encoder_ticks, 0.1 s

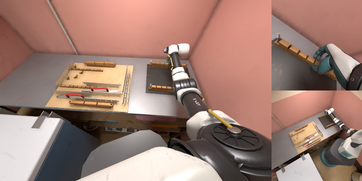R joints 50 28 46 16 -59 6, 630 -536 60, 4 1 -100, 91 -41 3, 25, tips 15 27 124, 23 67 126, 6 67 126, -10 39 63, -21 39 58. Torso joints 358. Base. Head -19 53. Camera 77 -30 609, 54 -20 -81, -33 -94 1
2620,2370,2576,2232,1371,2115,25,15,27,124,23,67,126,6,67,126,-10,39,63,-21,39,58,358,0,0,2048,1827,2648

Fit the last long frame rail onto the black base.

2627,2379,2624,2233,1317,2123,25,15,26,124,23,67,125,6,67,126,-10,39,64,-21,39,59,358,0,0,2048,1827,2648
